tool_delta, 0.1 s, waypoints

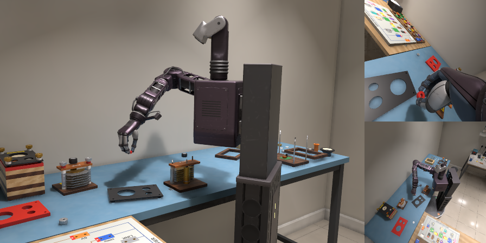R -199 300 1237, 0 100 0, -67 0 -74, 11, tips 13 24 104, 21 48 105, 5 47 105, -8 33 51, -16 31 47. Base. Camera 455, 0 15 99, 100 -1 0

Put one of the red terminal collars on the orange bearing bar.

R500500500500500501490t501510497i499495498m501495498r500500500l501500500 B479483501
